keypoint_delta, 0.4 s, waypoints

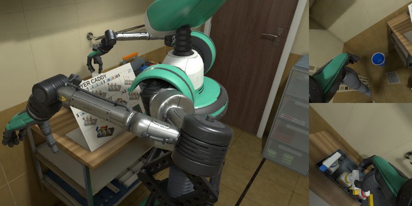R -298 590 1299, 3 100 0, -88 3 47, 33, tips 15 23 124, 24 71 125, 6 70 125, -10 41 64, -22 40 58. L -298 462 531, 1 100 0, 94 -1 -35, 96, tips 15 12 123, 21 -106 124, 4 -106 125, -12 -107 122, -28 -104 102. Base. Camera 797, 2 52 86, 100 -4 0

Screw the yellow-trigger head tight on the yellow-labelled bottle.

R501500500496500539497499461t500499500i500500500m500500500r500500501l500500501 L500500499499501502499500501 B500500500
